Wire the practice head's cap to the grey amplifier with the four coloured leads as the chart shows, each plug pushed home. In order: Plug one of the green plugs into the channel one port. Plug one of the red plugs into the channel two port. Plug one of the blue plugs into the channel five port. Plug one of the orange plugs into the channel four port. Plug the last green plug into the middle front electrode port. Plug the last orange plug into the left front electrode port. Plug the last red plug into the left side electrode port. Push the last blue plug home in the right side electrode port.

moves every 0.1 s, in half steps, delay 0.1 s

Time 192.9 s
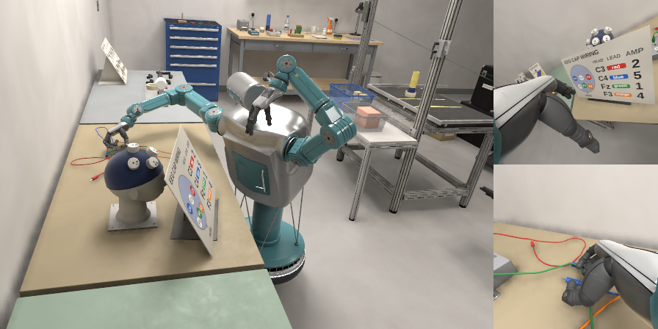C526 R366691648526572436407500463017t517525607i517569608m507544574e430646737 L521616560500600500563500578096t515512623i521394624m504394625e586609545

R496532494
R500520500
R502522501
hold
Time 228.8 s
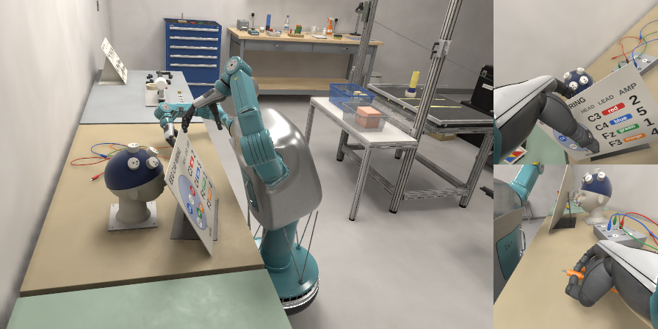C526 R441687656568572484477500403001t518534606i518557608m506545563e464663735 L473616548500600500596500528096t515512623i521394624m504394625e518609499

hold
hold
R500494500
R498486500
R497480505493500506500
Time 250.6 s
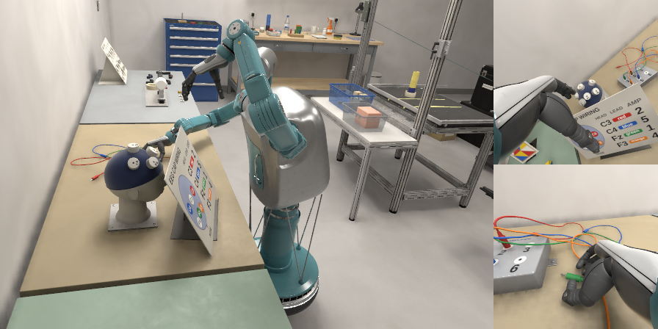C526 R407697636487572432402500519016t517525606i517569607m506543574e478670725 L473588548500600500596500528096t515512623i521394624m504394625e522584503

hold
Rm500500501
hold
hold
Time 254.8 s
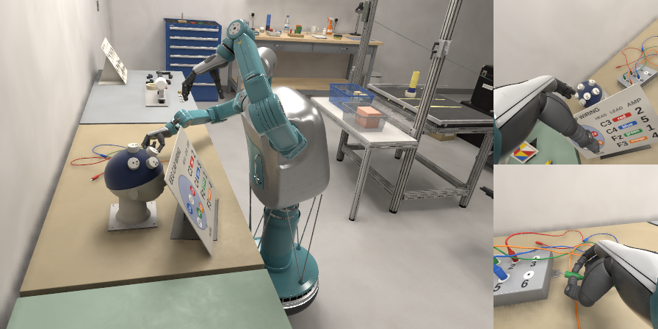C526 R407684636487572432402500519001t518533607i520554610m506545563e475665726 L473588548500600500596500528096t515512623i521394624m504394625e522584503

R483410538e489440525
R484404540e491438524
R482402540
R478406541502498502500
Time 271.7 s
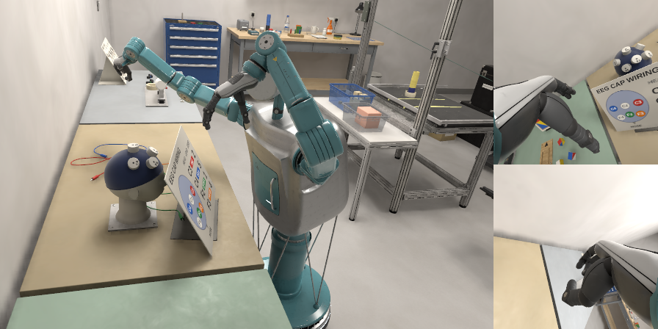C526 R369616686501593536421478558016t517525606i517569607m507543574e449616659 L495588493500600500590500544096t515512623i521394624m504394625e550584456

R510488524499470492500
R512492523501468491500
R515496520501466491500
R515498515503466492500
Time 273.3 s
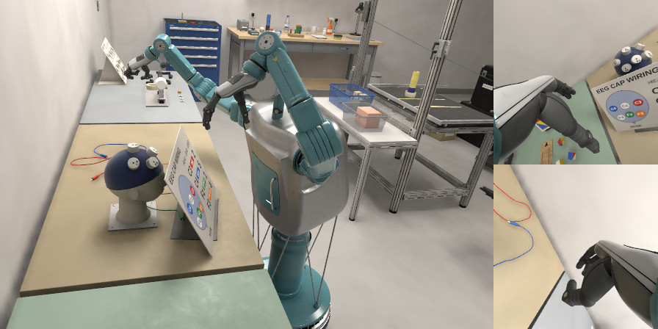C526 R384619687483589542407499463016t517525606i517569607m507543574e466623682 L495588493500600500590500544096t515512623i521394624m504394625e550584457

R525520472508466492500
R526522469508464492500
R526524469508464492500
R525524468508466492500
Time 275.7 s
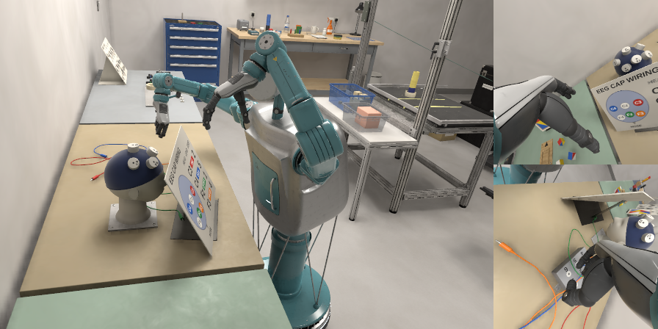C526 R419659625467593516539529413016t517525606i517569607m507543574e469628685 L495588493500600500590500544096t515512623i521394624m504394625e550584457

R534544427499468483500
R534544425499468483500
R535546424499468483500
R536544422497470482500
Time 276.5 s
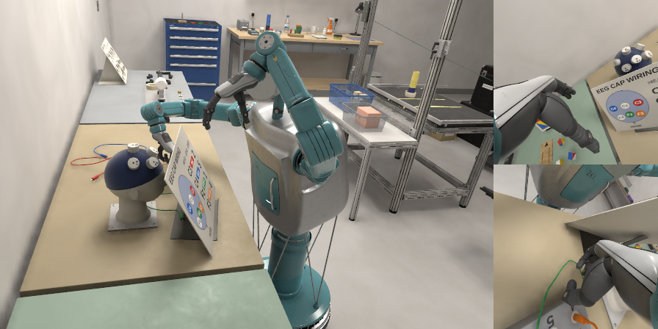C526 R436680589489599503582510443016t517525606i517569607m507543574e449643658 L495588493500600500590500544096t515512623i521394624m504394625e550584457

R542540419497476482500e475530426
R533522445498486490500
R521506474498496496500
hold
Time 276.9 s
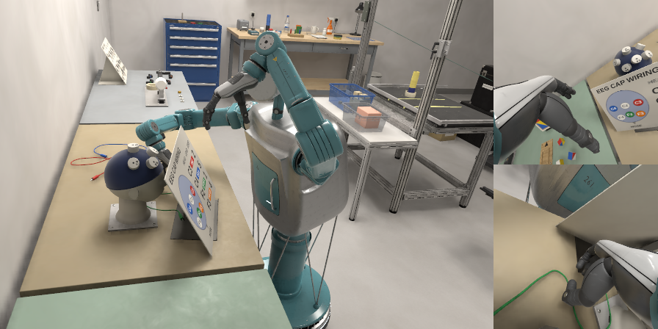C526 R444686575500600500589500455016t517525606i517569607m507543574e445647648 L494589493500600500590500544096t515512623i521394624m504394625e550584457

R502500499
hold
R500500500
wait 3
R497500497500508500500
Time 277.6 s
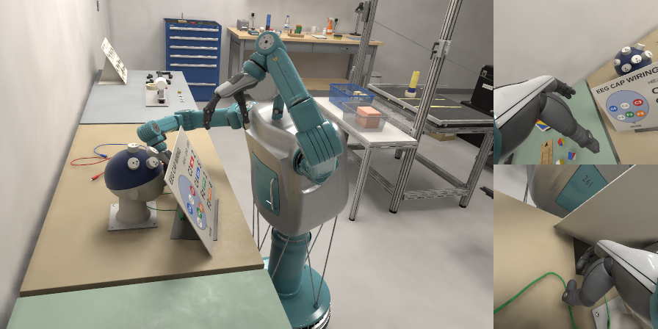C526 R445686574500600500589500455016t517525606i517569607m507543574e445648647 L495588493500600500590500544096t515512623i521394624m504394625e550584457

R494500492499518503500
R491502489497528503500
R489502489497534503500
R487502490495538504500
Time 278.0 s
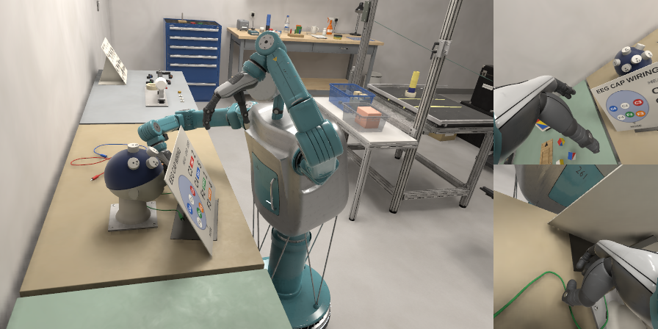C526 R443686572498600499581501441016t517525606i517569607m507543574e446648650 L495588493500600500590500544096t515512623i521394624m504394625e550584457

R486502488496538506500
R487502490496536506500
R485500491495536504500
R484500494497536503500
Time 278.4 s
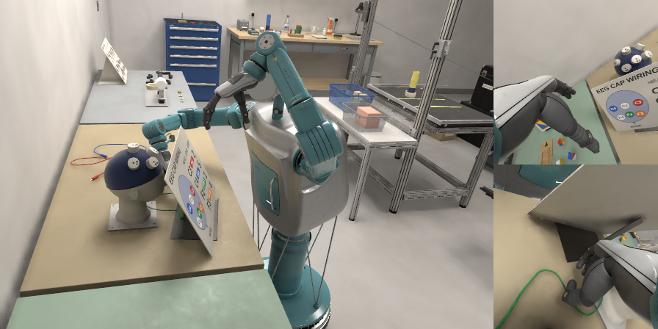C526 R441687570494600498564502423016t517525606i517569607m507543574e448648654 L495588493500600500590500544096t515512623i521394624m504394625e550584457

R484502494497536503500
R484502494496538506500
R482502494496536506500e509490520
R481502497495536504500
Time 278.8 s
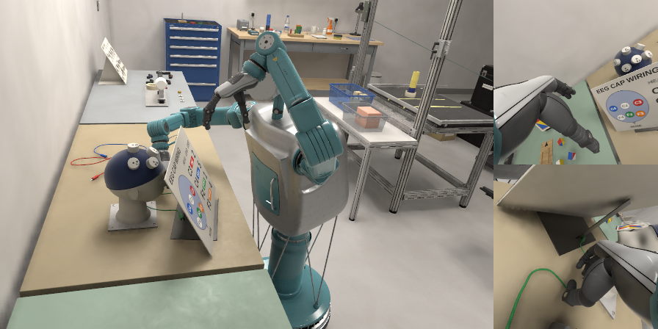C526 R437687569490600497541502409016t517525606i517569607m507543574e450647658 L495588493500600500590500544096t515512623i521394624m504394625e550584457

R481500497495536504500
R486502497497530503500
R488500498499520503500
R494500500499510503500
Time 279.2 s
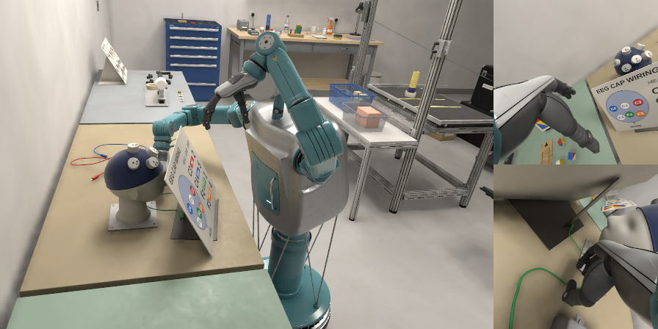C526 R433687568487599498515500401016t517525606i517569607m507543574e451646661 L495588493500600500590500544096t515512623i521394624m504394625e550584457

hold
hold
hold
hold
R500520500
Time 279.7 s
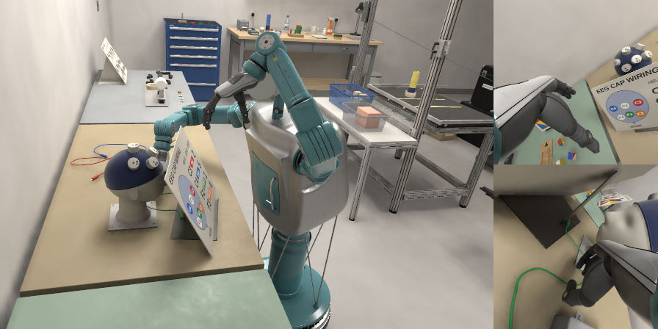C526 R432687568486599498512500401016t517525606i517569607m507543574e451646662 L495588493500600500590500544096t515512623i521394624m504394625e550584457

R502538499
R502544499502500499500
R500540500
R501532502
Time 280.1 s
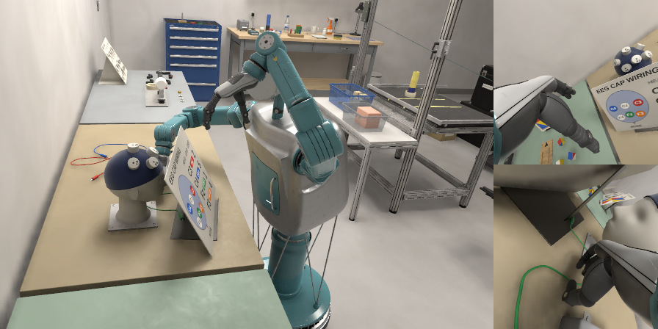C526 R432695568486599499512500401016t517525606i517569607m507543574e452649661 L495588493500600500590500544096t515512623i521394624m504394625e550584457

R501522502
R500512500
Ri500500501
hold
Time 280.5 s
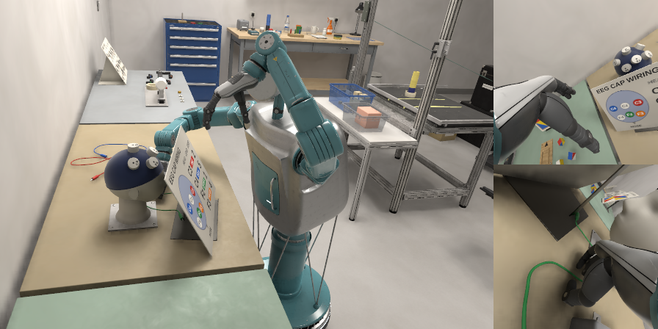C526 R432698568486599498512500401016t517525606i517569606m507543574e453650661 L495588493500600500590500544096t515512623i521394624m504394625e550584457

hold
hold
Rt500505500i500496501
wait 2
Ri500496501
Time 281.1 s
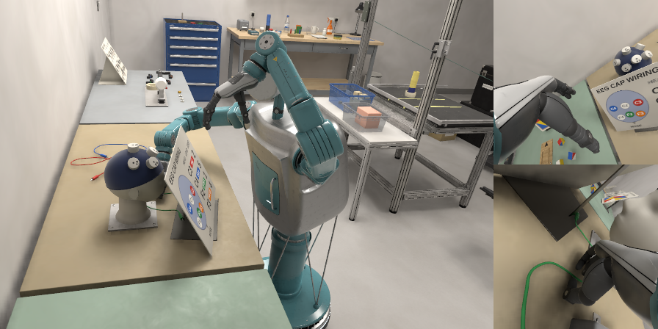C526 R432698568486599498512500401010t517529606i518565607m507543574e453650661 L495588493500600500590500544096t515512623i521394624m504394625e550584457

Rt500502500i500496501
Ri500496501
Rt501503500i501496501
Rt501503500i501496501
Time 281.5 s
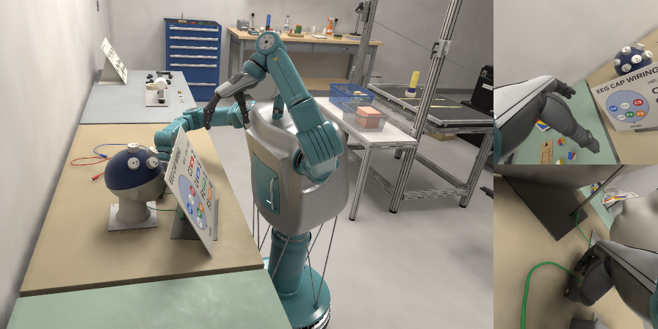C526 R432698568486599498512500401005t517531606i518560607m507543574e453650661 L495588493500600500590500544096t515512623i521394624m504394625e550584457

Rt500503500i500496501
Rt500503500i500496501
Rt500503500i500496501
Rt500503500i500496501
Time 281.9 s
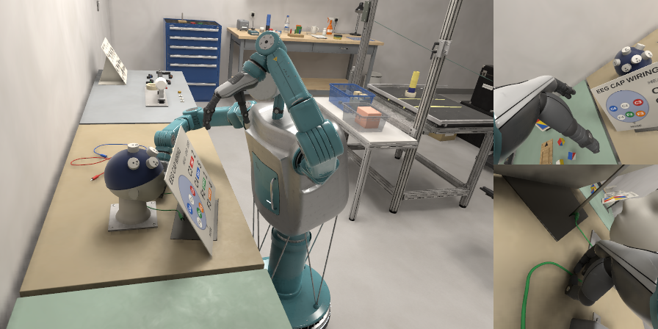C526 R432698568486599498512500401000t517535606i519555607m507543574e453650661 L495588493500600500590500544096t515512623i521394624m504394625e550584457

Rt500503500i500496501
Rt500503500i500496500
Rt500503500i501496500
Rt500504500i501496500
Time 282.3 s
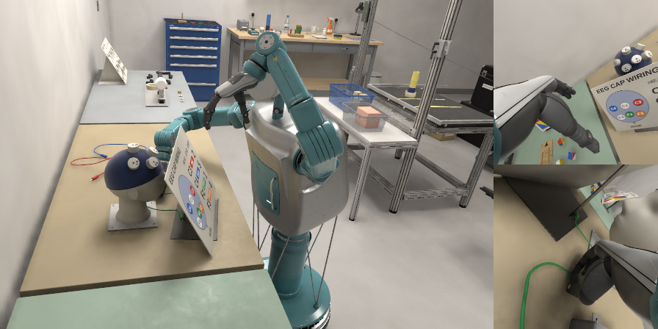C526 R432698568486599498512500401000t518538607i519552607m507543574e453650661 L495588493500600500590500544096t515512623i521394624m504394625e550584457

Rt500504500i501496500
Rt500500499i499500500
Rt500503498i500497498
Rt500505497i500496497m500500497
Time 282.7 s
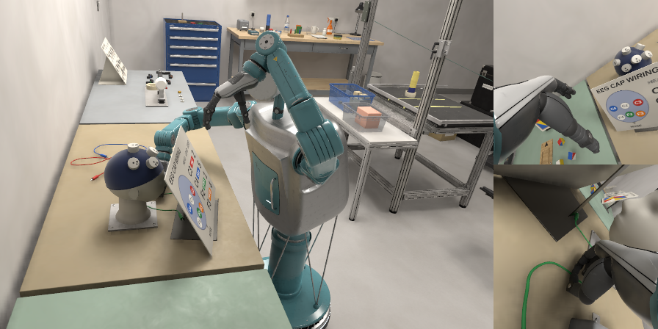C526 R432698568486599498512500401000t518538607i519551607m507543574e453650661 L495588493500600500590500544096t515512623i521394624m504394625e550584457

Ri501496498
R500502504501496497500m500500497
R502496506501488497500m500500497
R509490511501478497500m500500497
R519484520503468497500m500500497
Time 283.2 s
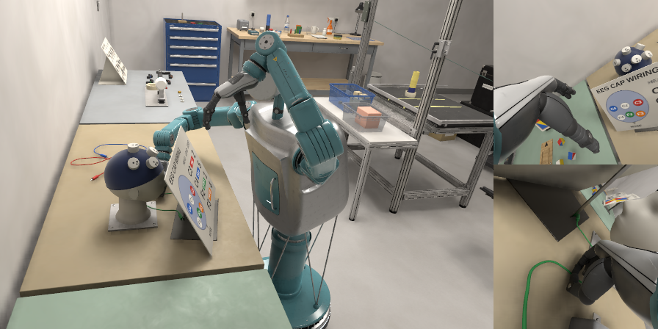C526 R433698569488599498518500402000t518538607i520551608m507543570e453650662 L494588493500600500590500544096t515512623i521394624m504394625e550584457

R528484531505464496500t500504498i500497498m500500497
R532486541503466497500t500503498i500497499m500501498
R532490550502470495500t500504498
R528494556502472495500i501497498
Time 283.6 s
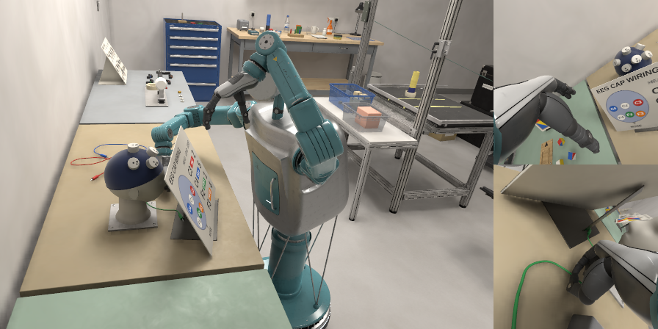C526 R438695575490599497539502408000t518538607i519551608m507544567e454648664 L495588493500600500590500544096t515512623i521394624m504394625e550584457

R522494558503474497500i501496498
R517496560503476497500t501505497m500500499
R512496560503480497500t500505497
R510498561503482497500
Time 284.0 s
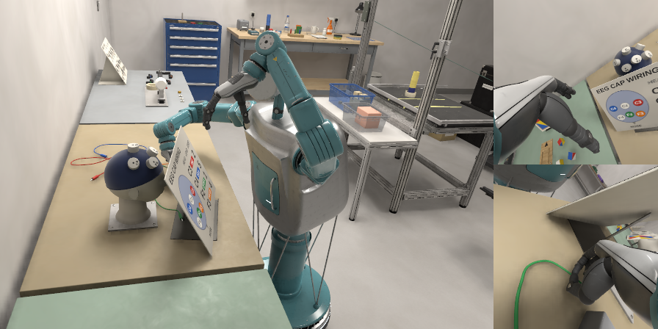C526 R444693589493600497558501419000t518538607i520551608m507544566e460643674 L495588493500600500590500544096t515512623i521394624m504394625e550584457

R507498562503482497500
R503498564503482497500t500503498i500497498
R500500563501482497500m500500501
R498500562501484497500m500500502
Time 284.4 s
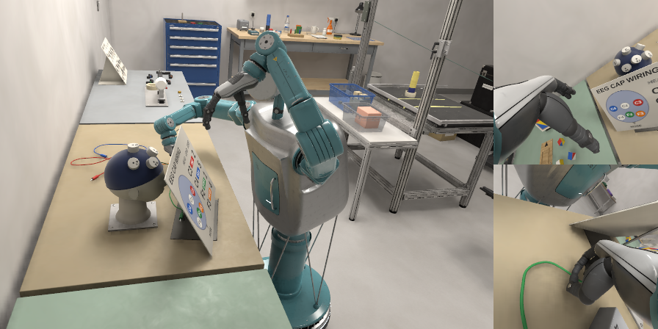C526 R446693602496600498569501427000t518538607i519551608m507544565e465639680 L495588493500600500590500544096t515512623i521394624m504394625e550584457

R496500562503484497500
R495500561504484498500
R493500561502484499500
R491500562502486499500
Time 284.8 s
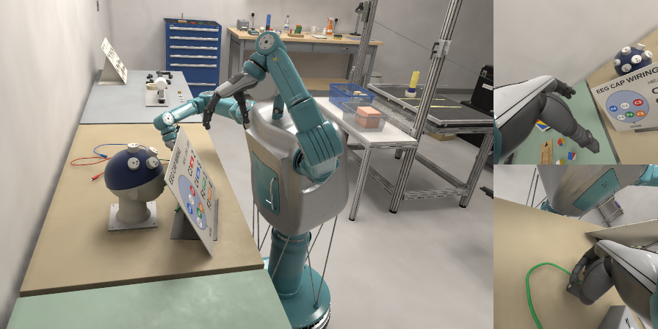C526 R445693616497600498577501436000t518538607i519551608m507544567e469635684 L495588493500600500590500544096t515512623i521394624m504394625e550584457

R489500561503486497500m500500501
R487500562503486497500
R486500560502486499500
R484500561502484499500
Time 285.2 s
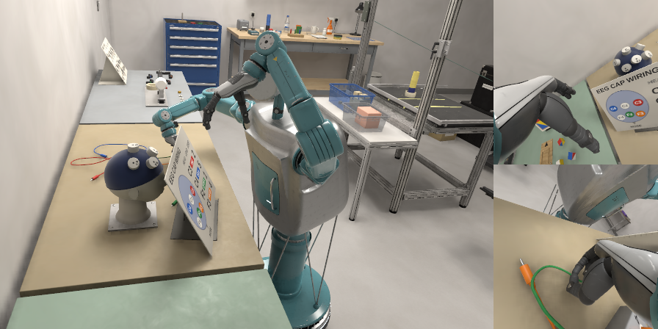C526 R443693629499600499583500445000t518538607i519551608m507544568e472632687 L494588493500600500590500544096t515512623i521394624m504394625e550584457

R484502559504486498500
R482502560504488498500
R482502560502490499500
R479502559
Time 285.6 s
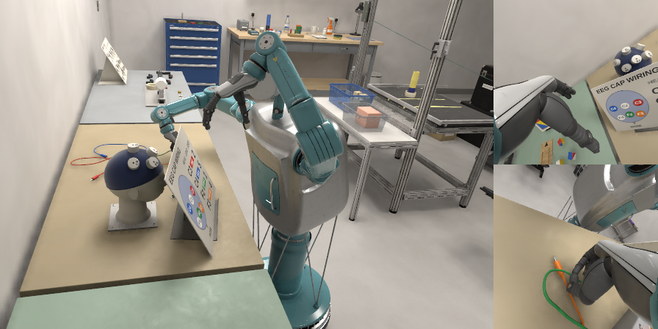C526 R440693641500600500588500452000t518538607i519551608m507544568e473631687 L495588493500600500590500544096t515512623i521394624m504394625e550584457

R477504558
R477504558
R477504558
R474506557
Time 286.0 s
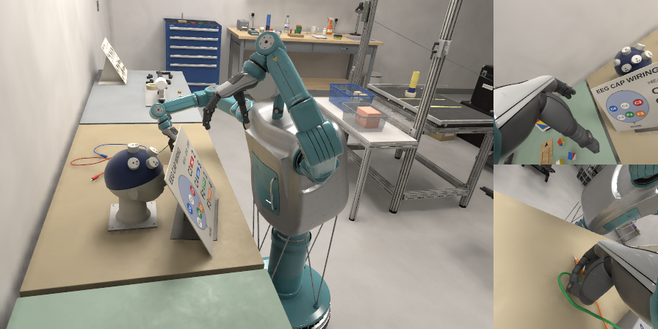C526 R435693655500600500589500454000t518538607i519551608m507544568e474630688 L495588493500600500590500544096t515512623i521394624m504394625e550584457

R471510554
R468512553
R473514544
R480518530
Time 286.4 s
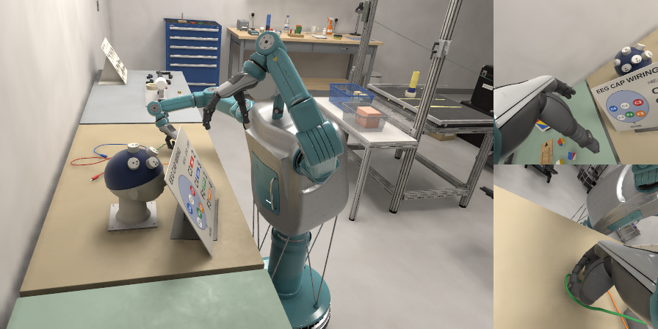C526 R429695666501600500589499454000t518538607i519551608m507544568e472633686 L495588493500600500590500544096t515512623i521394624m504394625e550584457

R488516518
hold
Rt501504498
Rm500500499
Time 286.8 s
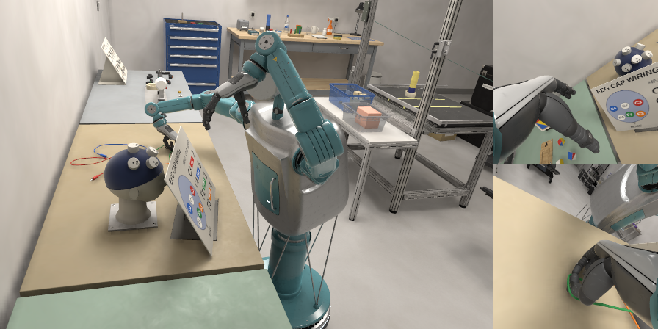C526 R427698670500600500589500455000t517538607i519551608m507544568e470635684 L495588493500600500590500544096t515512623i521394624m504394625e551584457

Ri501496498
Rt501505498m500500498
Rm500500498
hold
Rm500500498
Rt500503498i500497498m499500500
Rt500496499i499506499m499500504
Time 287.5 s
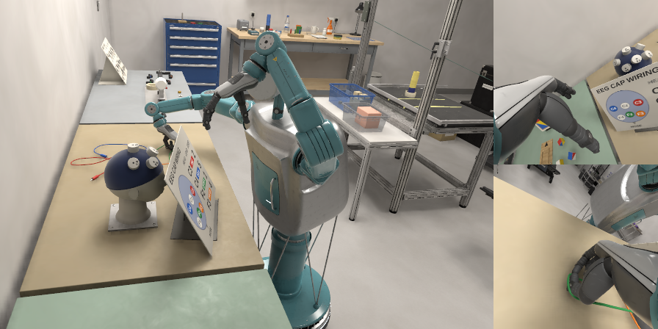C526 R427698670500600500589500455000t517539607i519551608m507544565e470635684 L495588493500600500590500544096t515512623i521394624m504394625e550584457

Rt500489499i498515500m500500506
Rt500487501i498514500m500500504
Rt501487500i499513500m500500502
Rt501490500i499506500m500500502
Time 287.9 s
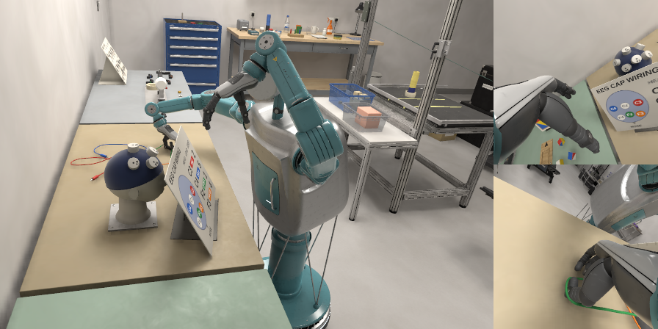C526 R427698670500600500589500455010t516529607i518564608m506544570e470635684 L495588493500600500590500544096t515512623i521394624m504394625e550584457

Rt502493500m500500504
hold
R501484502
R501454502t503499500
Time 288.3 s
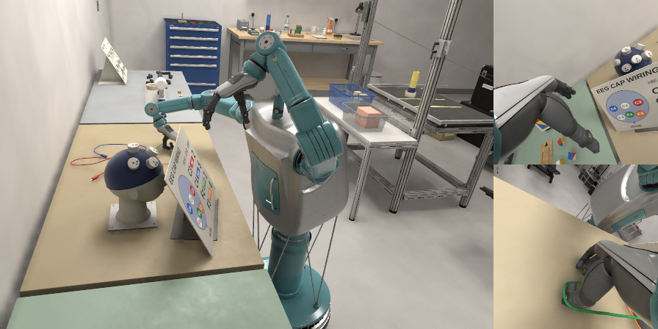C526 R427698670500600500589500455020t516521607i517569608m506544574e470635684 L495588493500600500590500544096t515512623i521394624m504394625e550584457

R502434495t502501500
R504432483
R506448482t501502500
Rt500502500
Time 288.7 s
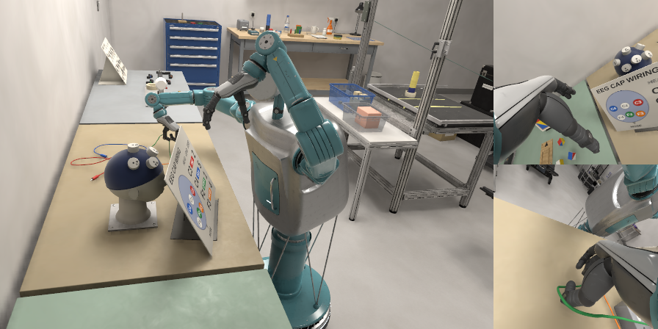C526 R427684668500600501589500454019t518522607i517569608m506544574e472631686 L495588493500600500590500544096t515512623i521394624m504394625e550584457

R501496497t499502500
Rt499502500
hold
hold
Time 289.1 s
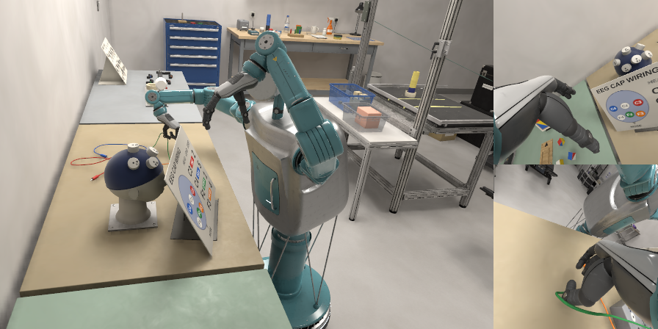C526 R427683667500600500589500454017t517524607i517569608m506544574e472631686 L495588493500600500590500544096t515512623i521394624m504394625e550584457

hold
hold
hold
hold
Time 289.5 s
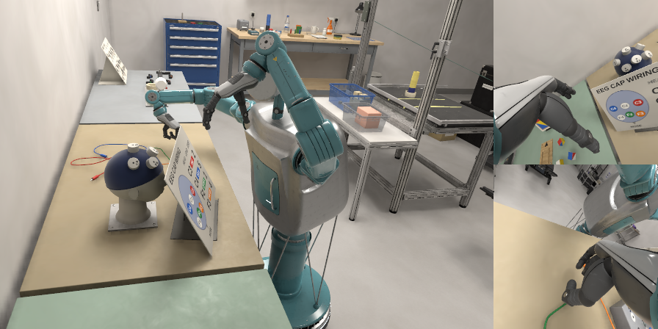C526 R427683667500600500589500454017t517525607i517569608m506544574e472631686 L495588493500600500590500544096t515512623i521394624m504394625e550584457

hold
hold
hold
R499496498
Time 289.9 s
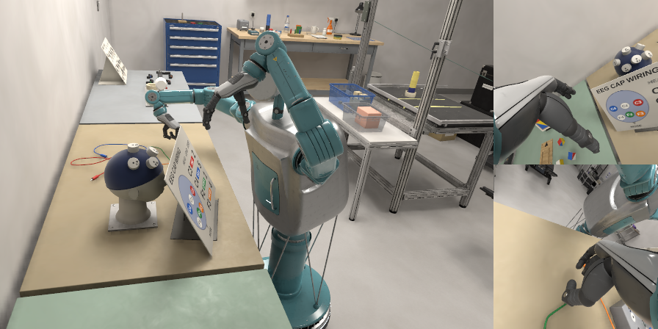C526 R427683667500600500589500454017t517525607i517569608m506544574e472631686 L495588493500600500590500544096t515512623i521394624m504394625e550584457

R501494497501498497500
R510498504503490501500
R523502512503480507500
R530506520505472511500
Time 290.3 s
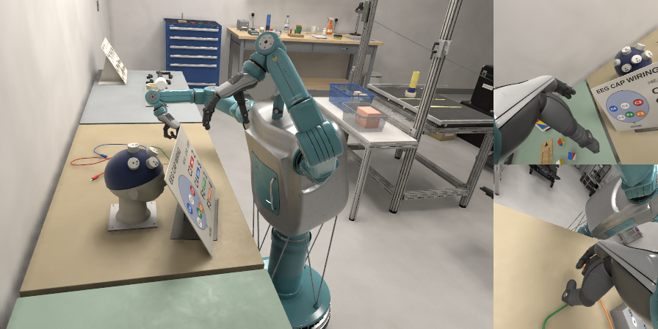C526 R429683668499600502591501459017t517525607i517569608m506544574e472631686 L494588493500600500590500544096t515512623i521394624m504394625e550584457

R533510521507470510500
R533512521507470512500e537478521 Le500500500
R533514523507470512500
R531514522505468513500
